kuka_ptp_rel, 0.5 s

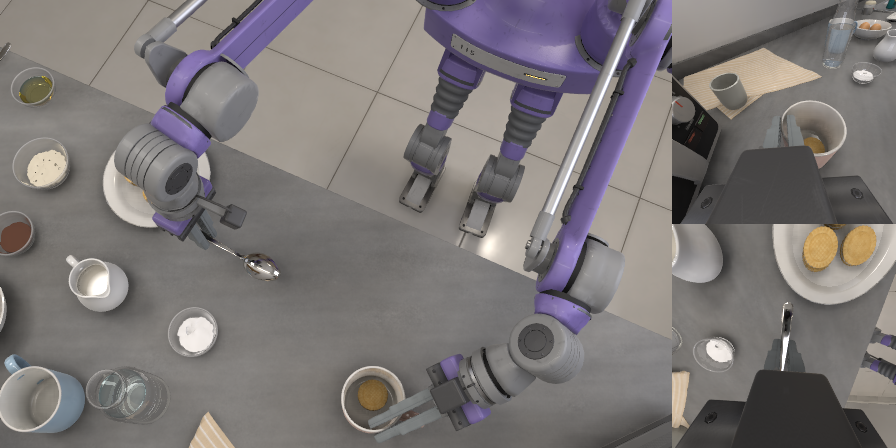R joints 11 48 76 4 81 82, 641 -292 68, 3 4 -100, -100 6 -2, 9. L joints 1 44 98 54 45 -68, 776 54 88, 66 -56 -50, -64 -76 1, 9. Torso joints 282. Camera 818 24 951, -30 -16 -94, -43 90 -2

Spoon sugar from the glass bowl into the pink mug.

R: PTP_REL {A1 -2.29, A2 -5.06, A3 -1.25, A4 5.37, A5 -1.44, A6 -36.49}
R: GRIP(0.0)
L: PTP_REL {A1 0.23, A2 -0.69, A3 -0.29, A4 -0.03, A5 0.28, A6 0.01}
L: GRIP(25.1)
